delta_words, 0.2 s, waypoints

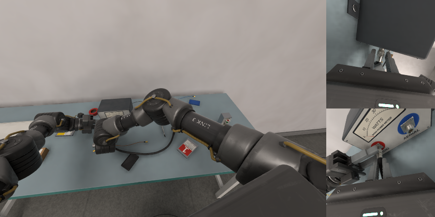R -315 566 437, -38 51 77, 86 50 9, 11. L -329 565 472, 85 40 35, 41 -91 5, 29. Base. Head -22 43. Camera 618, 0 68 73, 100 0 0

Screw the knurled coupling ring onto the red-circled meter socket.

R right 1 down 1 away 4 tipaway 0 close 11 L right 4 down 4 away 4 tipaway 0 B500500500
